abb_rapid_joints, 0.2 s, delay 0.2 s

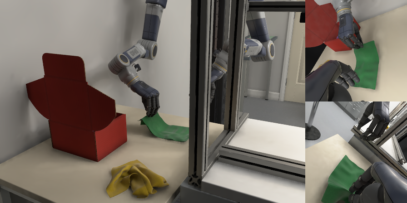R joints 8 24 -19 62 51 -84 -91, 454 -47 80, -1 9 -100, -11 99 10, 0, tips 14 36 126, 21 51 126, 3 51 127, -12 47 122, -27 49 110. L joints -51 -16 45 110 36 -70 -42, 366 136 131, 0 0 -100, -67 74 0, 40, tips 15 -19 124, 21 -74 125, 4 -74 126, -12 -75 122, -28 -76 109. Torso joints 741. Base. Camera 1452 559 549, -81 -49 -34, -51 86 -3
T_ROB_R: MoveAbsJ [7.5,24.4,-19.3,62.2,50.5,-84.3,-90.6], vmax, fine, tool0;
T_ROB_R: g_MoveTo 0.2;
T_ROB_R: Set_thumb [14.3,36.1,125.5];
T_ROB_R: Set_index [21.0,51.2,125.9];
T_ROB_R: Set_middle [3.4,51.4,126.8];
T_ROB_R: Set_ring [-12.5,46.6,122.1];
T_ROB_R: Set_little [-27.1,49.2,109.6];
T_ROB_L: MoveAbsJ [-50.5,-16.1,45.3,109.7,35.7,-69.6,-42.2], vmax, fine, tool0;
T_ROB_L: g_MoveTo 40.0;
T_ROB_L: Set_thumb [14.6,-19.1,124.1];
T_ROB_L: Set_index [21.1,-74.1,125.3];
T_ROB_L: Set_middle [3.9,-74.2,125.5];
T_ROB_L: Set_ring [-12.4,-74.7,121.8];
T_ROB_L: Set_little [-27.8,-76.4,109.5];
Set_torso [741.5];
Set_base [0.0,0.0,0.0];

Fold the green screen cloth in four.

T_ROB_R: MoveAbsJ [6.7,23.1,-19.0,71.8,49.8,-87.5,-81.2], vmax, fine, tool0;
T_ROB_R: g_MoveTo 0.0;
T_ROB_R: Set_thumb [15.8,49.9,121.6];
T_ROB_R: Set_index [20.8,43.0,123.2];
T_ROB_R: Set_middle [4.0,46.6,124.5];
T_ROB_R: Set_ring [-12.5,46.5,122.1];
T_ROB_R: Set_little [-27.0,49.2,109.6];
T_ROB_L: g_MoveTo 39.9;
T_ROB_L: Set_thumb [14.7,-19.6,124.1];
T_ROB_L: Set_index [21.1,-73.5,125.3];
T_ROB_L: Set_middle [3.9,-73.6,125.4];
T_ROB_L: Set_ring [-12.4,-74.1,121.7];
T_ROB_L: Set_little [-27.7,-75.9,109.5];
Set_base [-0.2,0.0,0.0];
